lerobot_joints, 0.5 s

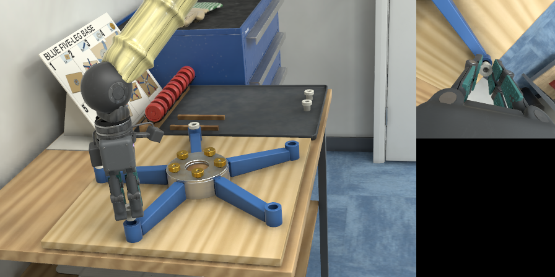R joints 117 -7 34 74 -35 -52 29, 832 137 95, 0 0 -100, -28 96 0, 24. Torso joints 623. Base. Camera 481 1058 657, 18 -89 -42, -98 -15 -10
{"j1.pos": 116.9, "j2.pos": -7.3, "j3.pos": 34.1, "j4.pos": 73.6, "j5.pos": -34.6, "j6.pos": -52.2, "j7.pos": 29.4, "grip.pos": 21, "t1.pos": 623.1, "forward.pos": 0.0, "left.pos": 0.0, "turn_left.pos": 0.0}

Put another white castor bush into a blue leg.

{"j1.pos": 116.2, "j2.pos": -7.5, "j3.pos": 33.7, "j4.pos": 73.3, "j5.pos": -34.7, "j6.pos": -51.6, "j7.pos": 29.4, "grip.pos": 0, "t1.pos": 623.1, "forward.pos": 0.0, "left.pos": 0.0, "turn_left.pos": 0.0}
